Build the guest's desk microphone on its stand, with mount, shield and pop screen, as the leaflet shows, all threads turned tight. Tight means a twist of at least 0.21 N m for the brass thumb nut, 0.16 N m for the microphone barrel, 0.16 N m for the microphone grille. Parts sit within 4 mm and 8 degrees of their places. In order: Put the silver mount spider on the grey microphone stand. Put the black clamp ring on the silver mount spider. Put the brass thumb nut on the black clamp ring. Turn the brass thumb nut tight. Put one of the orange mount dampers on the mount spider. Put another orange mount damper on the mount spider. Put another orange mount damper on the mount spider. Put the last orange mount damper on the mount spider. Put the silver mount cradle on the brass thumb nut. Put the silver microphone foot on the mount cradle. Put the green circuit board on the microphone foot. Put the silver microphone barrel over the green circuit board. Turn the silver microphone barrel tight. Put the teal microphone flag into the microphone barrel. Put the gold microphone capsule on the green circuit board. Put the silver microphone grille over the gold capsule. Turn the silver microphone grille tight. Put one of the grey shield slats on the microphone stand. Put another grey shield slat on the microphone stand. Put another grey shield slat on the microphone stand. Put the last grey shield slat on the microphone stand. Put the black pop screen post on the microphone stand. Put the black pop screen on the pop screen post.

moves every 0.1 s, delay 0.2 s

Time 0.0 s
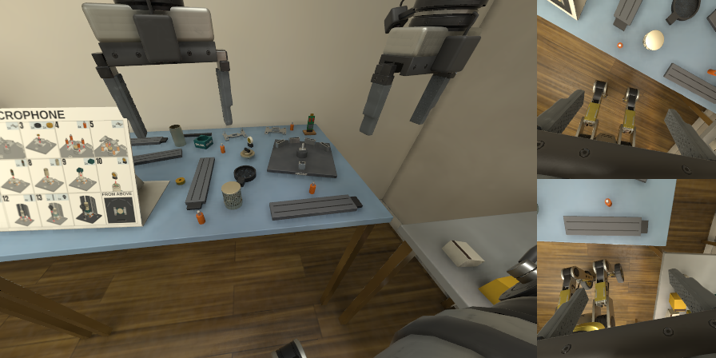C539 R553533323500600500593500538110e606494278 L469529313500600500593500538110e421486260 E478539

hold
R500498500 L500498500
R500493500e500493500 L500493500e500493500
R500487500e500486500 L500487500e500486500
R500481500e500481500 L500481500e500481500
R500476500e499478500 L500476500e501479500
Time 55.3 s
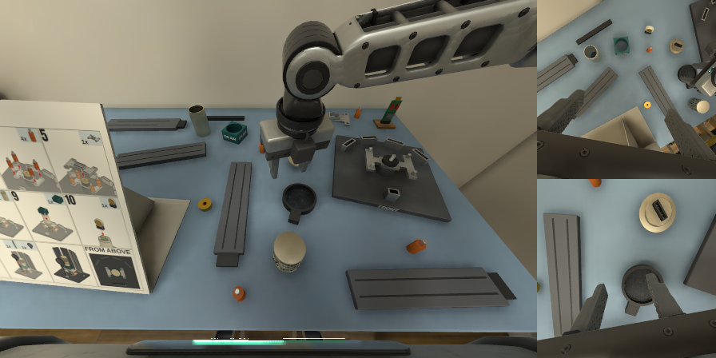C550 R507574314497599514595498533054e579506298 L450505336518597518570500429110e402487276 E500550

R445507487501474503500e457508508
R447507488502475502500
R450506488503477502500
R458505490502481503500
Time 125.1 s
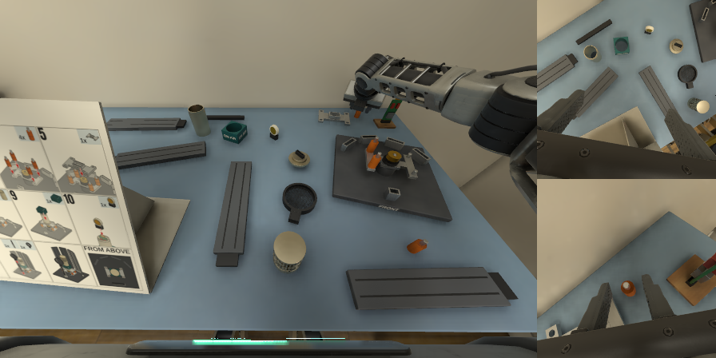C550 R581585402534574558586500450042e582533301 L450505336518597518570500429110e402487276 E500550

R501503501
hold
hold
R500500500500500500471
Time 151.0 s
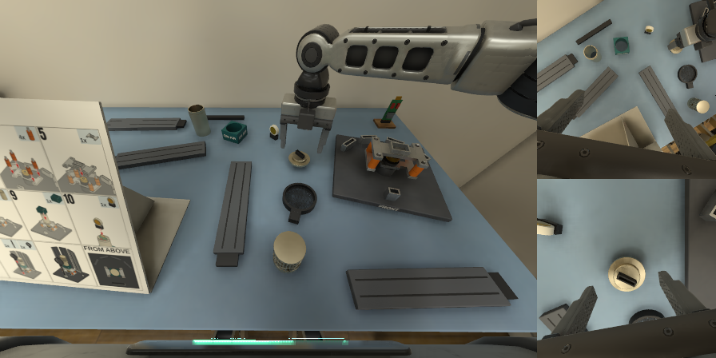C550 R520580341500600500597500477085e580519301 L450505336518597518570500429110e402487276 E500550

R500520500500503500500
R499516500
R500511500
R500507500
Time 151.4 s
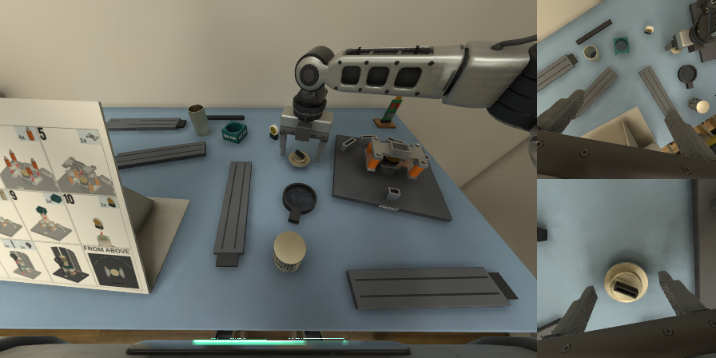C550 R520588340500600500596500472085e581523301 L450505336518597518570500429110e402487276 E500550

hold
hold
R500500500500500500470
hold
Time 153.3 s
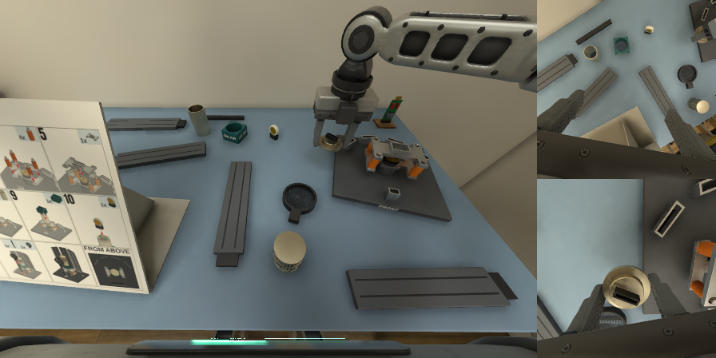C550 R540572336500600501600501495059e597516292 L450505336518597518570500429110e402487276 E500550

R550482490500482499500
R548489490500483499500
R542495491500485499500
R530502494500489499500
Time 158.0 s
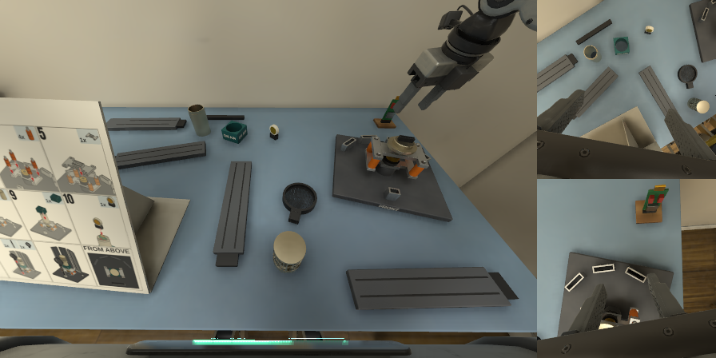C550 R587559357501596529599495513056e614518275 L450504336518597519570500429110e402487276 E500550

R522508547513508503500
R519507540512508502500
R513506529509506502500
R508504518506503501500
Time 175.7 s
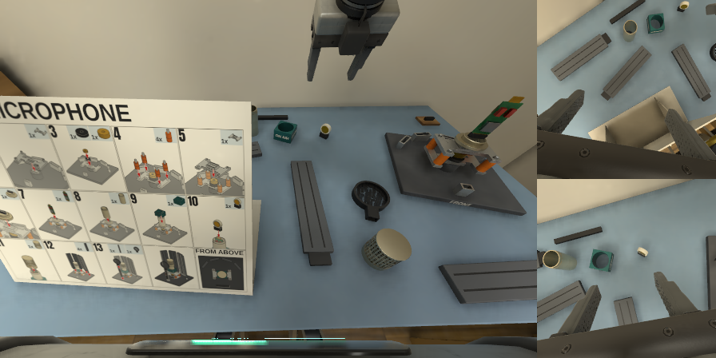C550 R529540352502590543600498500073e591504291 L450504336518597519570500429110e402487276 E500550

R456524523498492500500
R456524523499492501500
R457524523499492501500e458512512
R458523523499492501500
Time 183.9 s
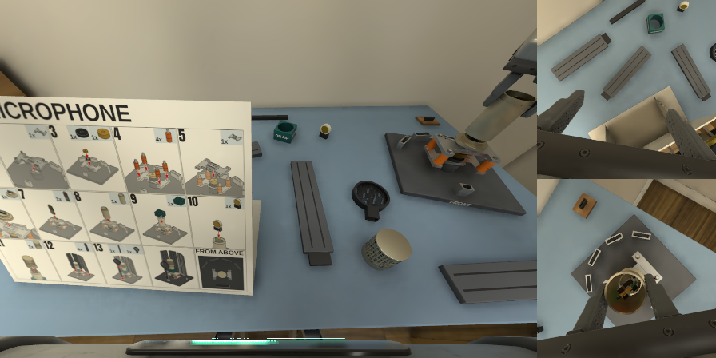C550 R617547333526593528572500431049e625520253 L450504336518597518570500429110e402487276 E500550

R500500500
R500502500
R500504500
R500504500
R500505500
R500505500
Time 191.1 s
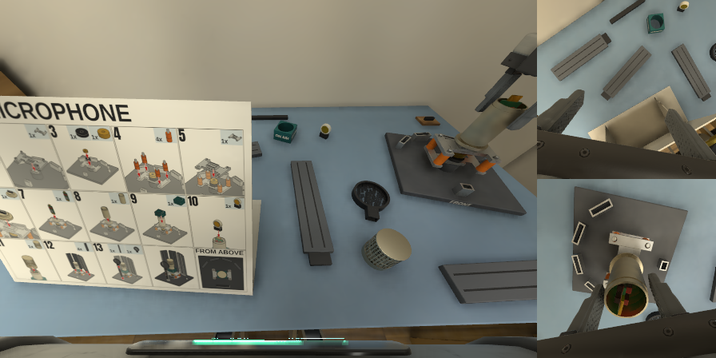C550 R616552332500600500521500402058e621517263 L450504336518597518570500429110e402487276 E500550

R500500500500446500500
R500500500500445500500e500498500
R500500500500445500500
R500500500500445500500
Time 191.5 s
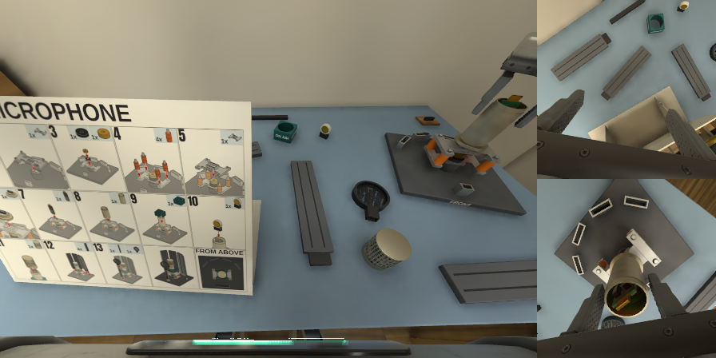C550 R616552332500600500577500437058e621518263 L450504336518597518570500429110e402487276 E500550

R500500500500445500500
R501500500500445500500
R501500500500445500500e500499499
R500500500500445500500
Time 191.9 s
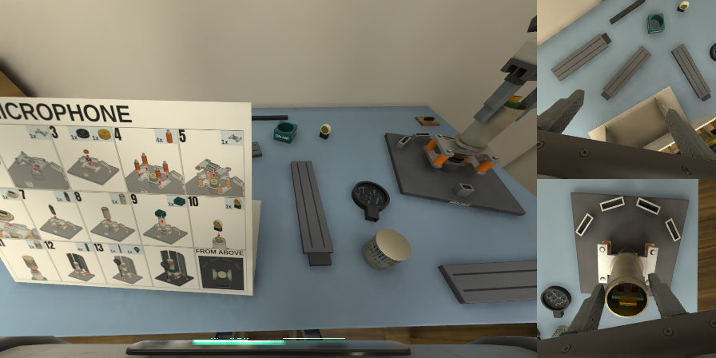C550 R616552332500600500599500515058e621518263 L450505336518597518570500429110e402487276 E500550

R499500500500444500500
R500501500499444500500
R500500500500445500500e500498500
R500500500500445500500
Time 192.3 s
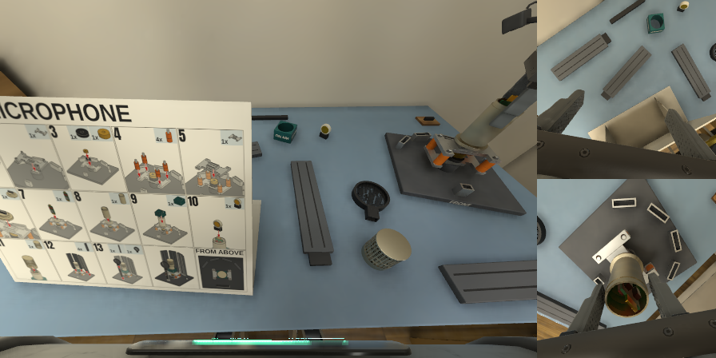C550 R616552332500600500555500583058e621518263 L450505336518597518570500429110e402487276 E500550

R500499500500445500500
R500500500500446500500
R500500500500453500500
R500500500500464500486e500498499
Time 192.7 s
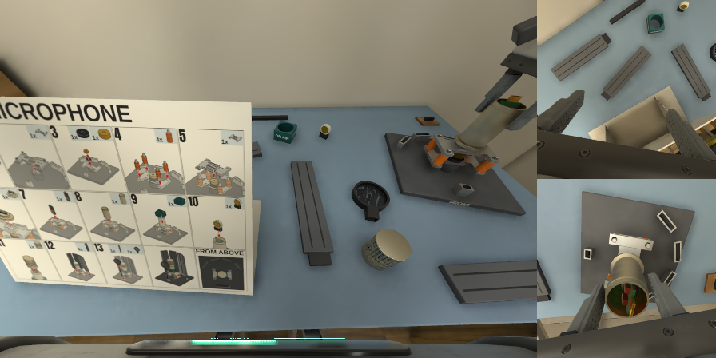C550 R617552332500600500476500597058e621518264 L450505336518597519570500429110e402487276 E500550

R500500500500479500500
hold
R500500500501509500500
R500500500501525500500
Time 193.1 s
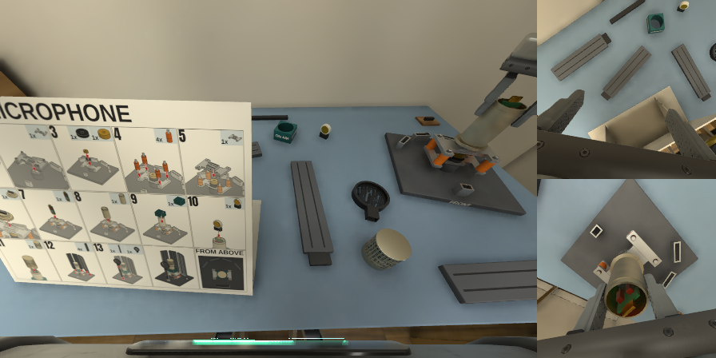C550 R617552332500600500429501570048e621518263 L450505336518597518570500429110e402487276 E500550

R500500500500540500500
R500500501500552500500
R500500501500557500500e499497501
R500500500500559500500
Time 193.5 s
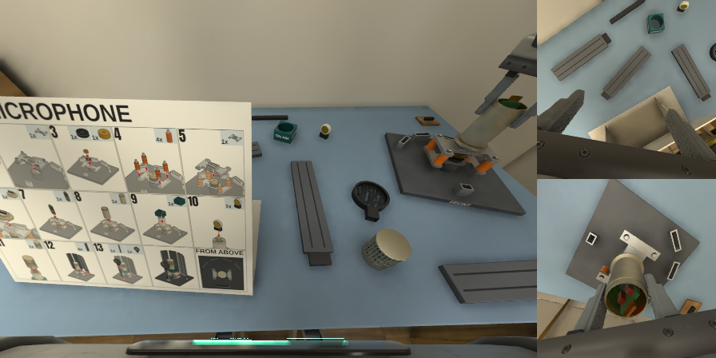C550 R616552332501600500456500590048e621519263 L450505336518597518570500429110e402487276 E500550

R500500500500559500500
R500500500500559499500
R500500500500559499500e500498499
R500500500500559500500
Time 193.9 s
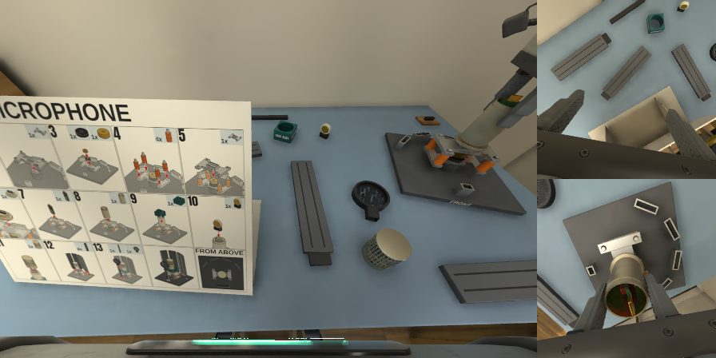C550 R616552332500600499541501591048e621518264 L450504336518597518570500429110e402487276 E500550

R501500500500559500500
R500500500500559500500
R500500500500559500500e500498499
R500500500500558500500
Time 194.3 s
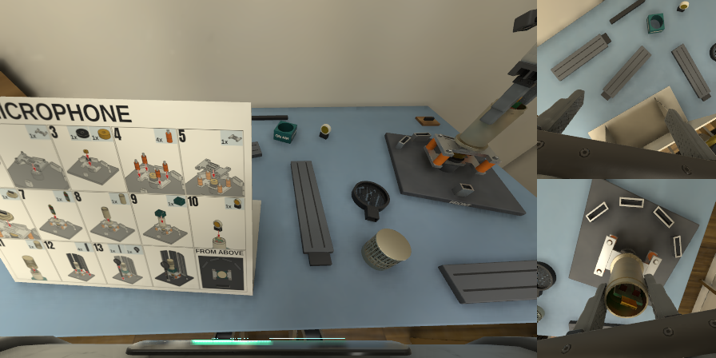C550 R616552332500600500597500526048e621518264 L450505336518597518570500429110e402487276 E500550

R500500500500559500500
R500500499500559500500
R500500499500559500500e500497500
R500501500500558500500
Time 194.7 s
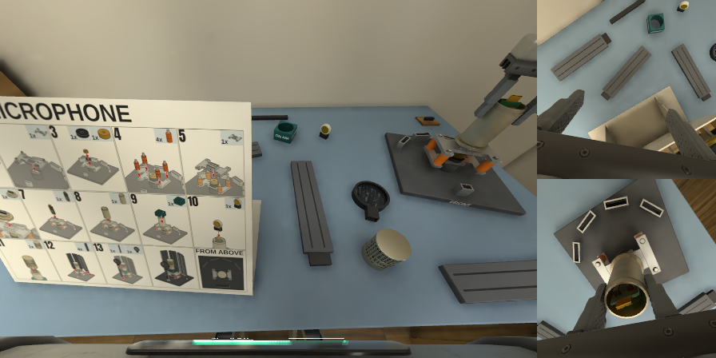C550 R617552332500600500581500441048e621518263 L450505336518597518570500429110e402487276 E500550

R499500500499550500500
R499500500500539501500
R499500500500523501500
hold
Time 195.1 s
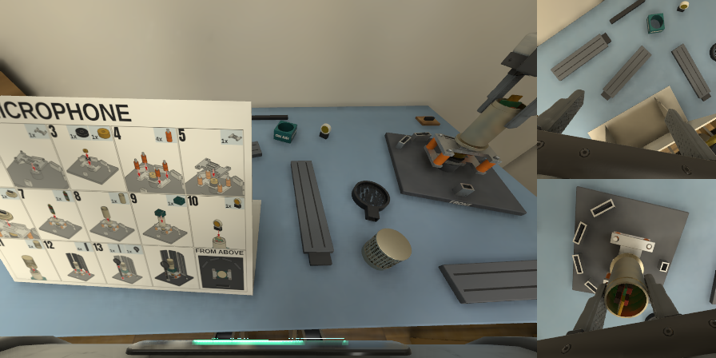C550 R617552332500600500511500401048e621517263 L450504336518597518570500429110e402487276 E500550

hold
R500500500500500500510
hold
R500500500500499500500
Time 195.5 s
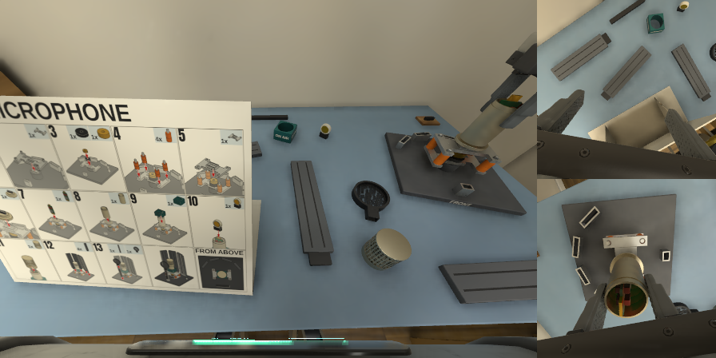C550 R617552332500600500491500400048e621517263 L450504336518597518570500429110e402487276 E500550

R500501499500489501500
R500500499500476501500
R500500500500461500500e500498500
R500500500500448499500
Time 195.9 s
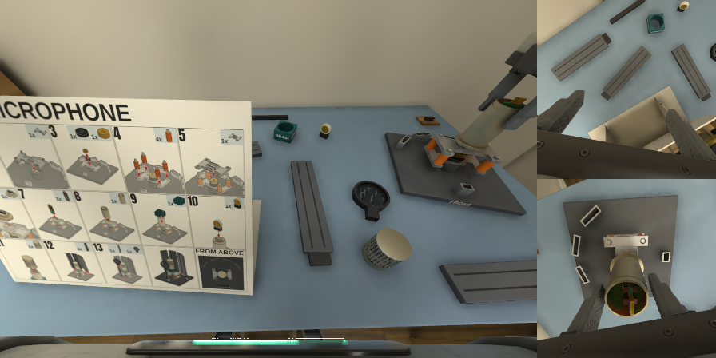C550 R616552332500600500497500400058e621518263 L450504336518597518570500429110e402487276 E500550

R500500500500442500500
R501500500499441500500
R500500500500442500500e499497502
R500500500500442500500
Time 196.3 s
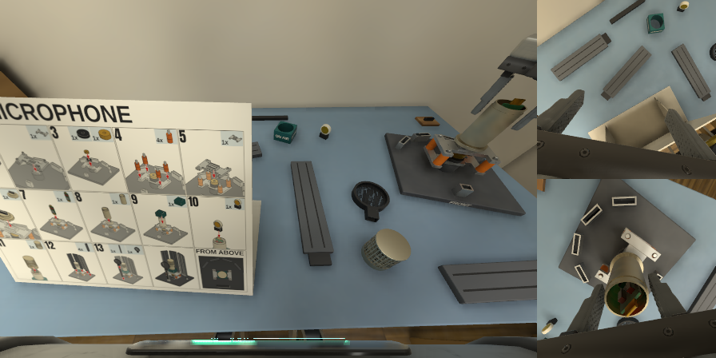C550 R616553332499600500564500423058e621518263 L450505336518597518570500429110e402487276 E500550

R500500500500441500500
R500500500500441500500
R500500500500441500500
R500500500500441500500e500498500
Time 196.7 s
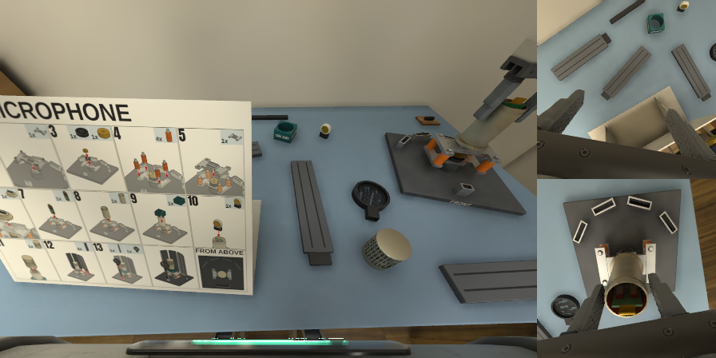C550 R617552332500600500600500500058e621518263 L450504336518597518570500429110e402487276 E500550

R500500500500441500500
R500500500500441500500
R500501500500441500500
R500500501500442500500
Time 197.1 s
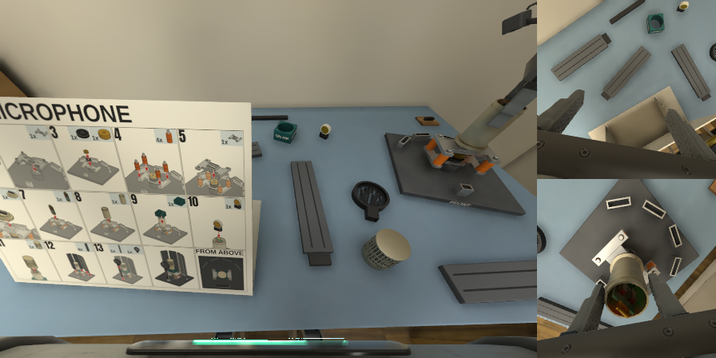C550 R616553332500600500563500578058e621518263 L450505336518597519570500429110e402487276 E500550

R500499500500442500500e500498499
R500500500500442500500
R500500500500450500500
R500500500500461500486
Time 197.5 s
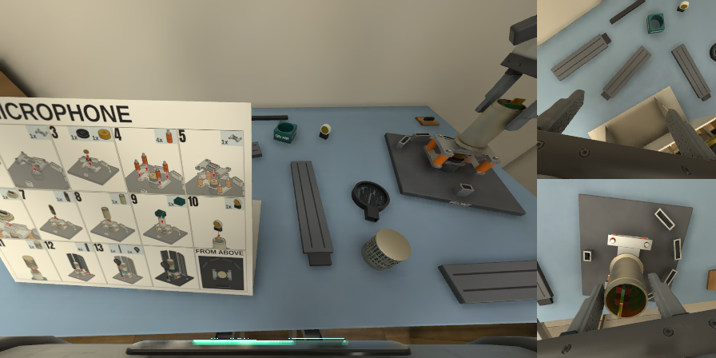C550 R617553332500600500480501598058e621518264 L450505336518597518570500429110e402487276 E500550

R500500500500477500500
hold
R500500500500510500500
R500501500500525500500
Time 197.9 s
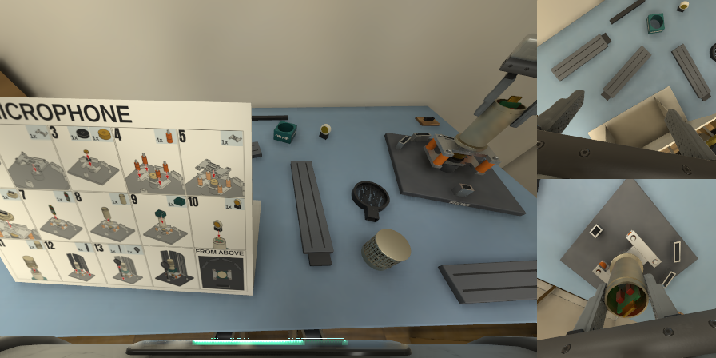C550 R616553332500600500429500570048e621519264 L450505336518597518570500429110e402487276 E500550

R500501500500540500500e500498498
R500501500500552500500
R500501500500558500500
R500501500500559500500
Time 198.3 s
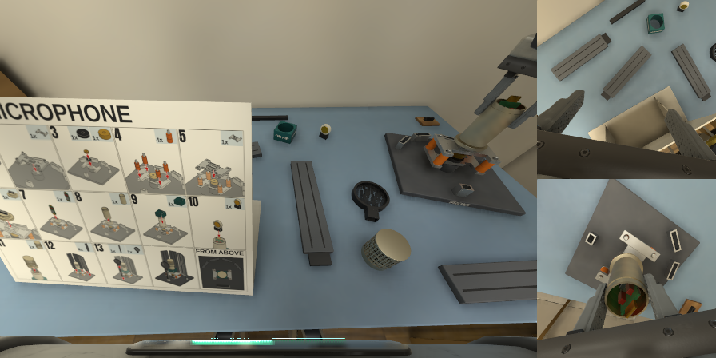C550 R617553332500600500456500590048e621518263 L450505336518597518570500429110e402487276 E500550

R500501500500558500500e500498499
R500501500500558500500
R500501500499559500500
R500501500499559500500
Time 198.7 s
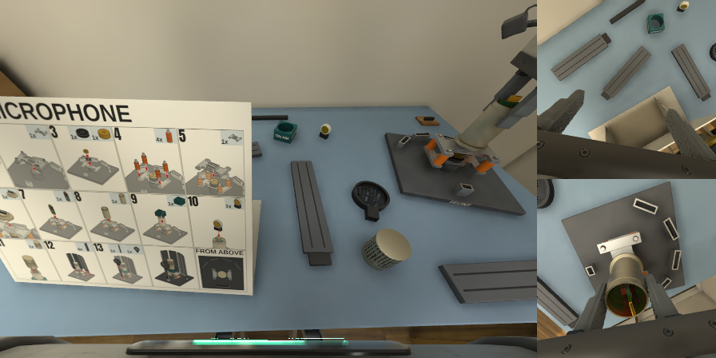C550 R617553332500600500541500591048e621518263 L450505336518597518570500429110e402487276 E500550

R500501500500559500500e500498499
R500501499500559500500
R500501500500559501500
R500501500500559501500
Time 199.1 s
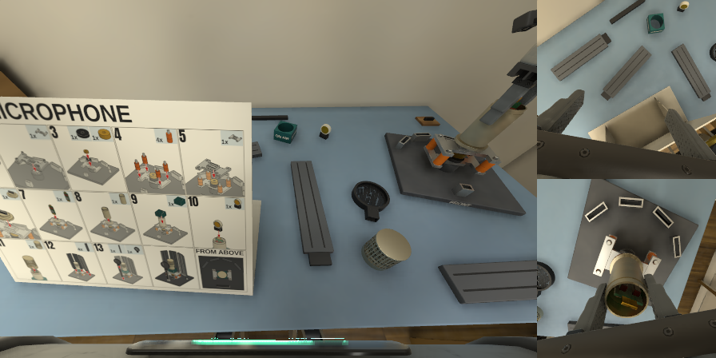C550 R617553332501600500597500526048e621518263 L450505336518597518570500429110e402487276 E500550

R499501500500559500500e500498499
R499501500500559500500
R499501500500559501500
R500501500500558501500
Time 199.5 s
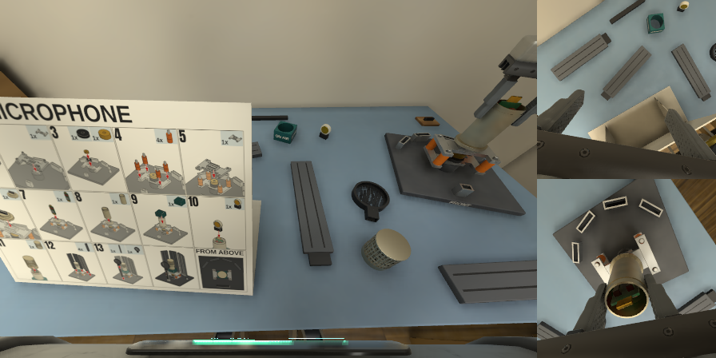C550 R617553332500600500581500441048e621518263 L450505336518597518570500429110e402487276 E500550

R500501500500550500500
R499501500500539500500e500497498
R499501500501523500500
hold
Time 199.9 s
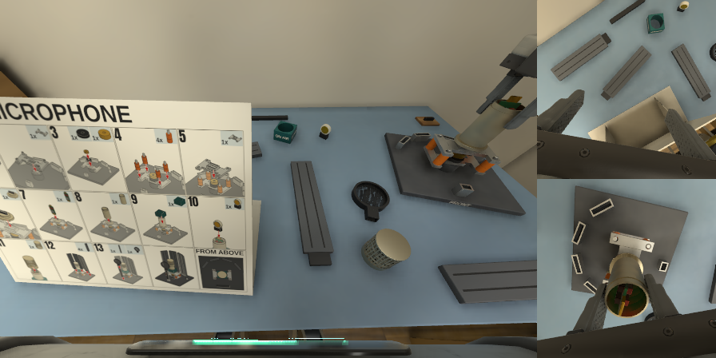C550 R617553332500600500511500401048e621518263 L450505336518597518570500429110e402487276 E500550

hold
R500501501500500501510
hold
hold
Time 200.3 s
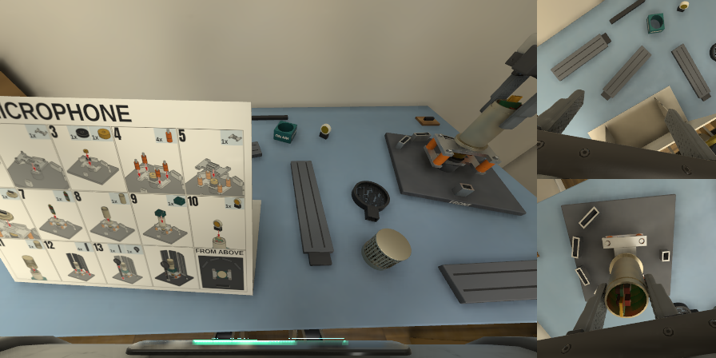C550 R616553332500600500490500400048e621517263 L450504336518597518570500429110e402487276 E500550

hold
R500499500500499500500
R500499500500489500500
R500500500500475500500
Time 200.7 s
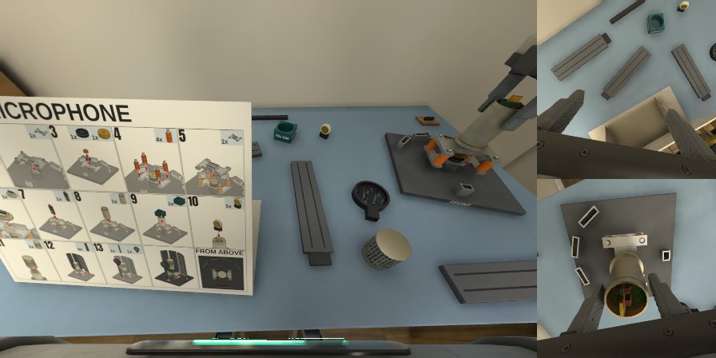C550 R616553332499600500490500400058e621517263 L450504336518597518570500429110e402487276 E500550

R500500500500460500500
R500500500500448500500
R500500500500443500500
R500500500500441500500e500499499
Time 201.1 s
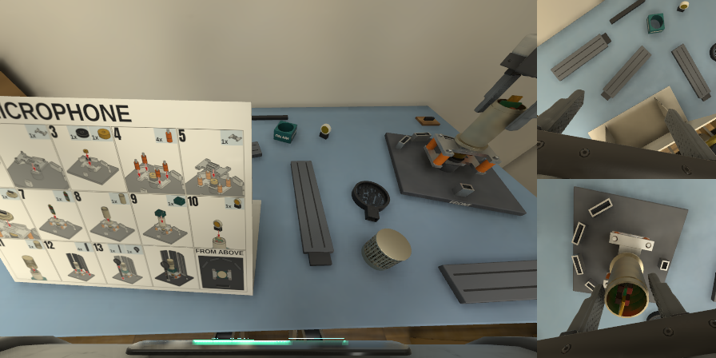C550 R616553332499600500525500403058e621518263 L450504336518597518570500429110e402487276 E500550

R500500500500441500500
R500500500500441500500
R500501500500441500500
R500500500500441500500e500499498
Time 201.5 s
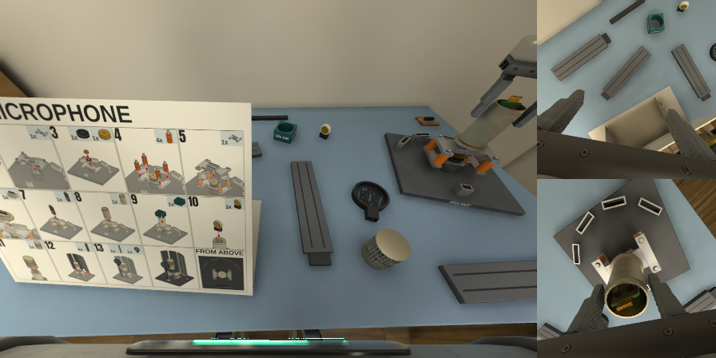C550 R616553332499600500591501458058e621518263 L450505336518597518570500429110e402487276 E500550

R500499500500442500500
R500499500500442500500
R500501500500441500500
R500501500500441500500e500499499
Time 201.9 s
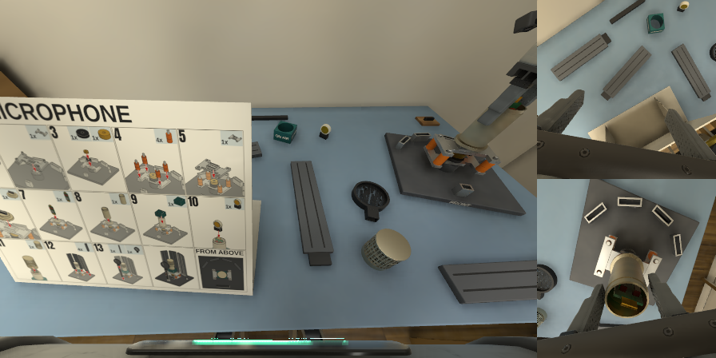C550 R616553332500600500590501543058e621518263 L450505336518597518570500429110e402487276 E500550

R500500500500441500500
R500499500501441500500
R500500500500441500500
R501500500500442500500e500499499
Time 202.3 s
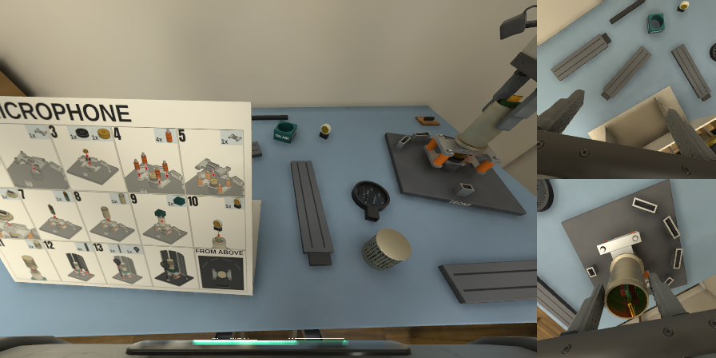C550 R616553332500600499523501597058e621518264 L450505336518597518570500429110e402487276 E500550

R500500500500450500500
R500500500500462500486
R500501500500477500500
hold
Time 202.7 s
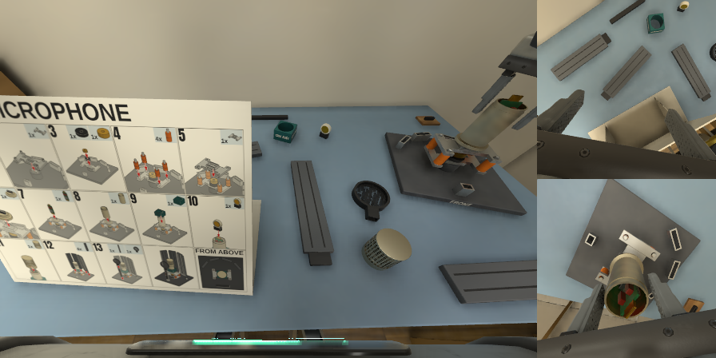C550 R617552332500600500443500582058e621518263 L450504336518597518570500429110e402487276 E500550

hold
R500500500500501500500
R500500500500511500500
R500500500500525500500
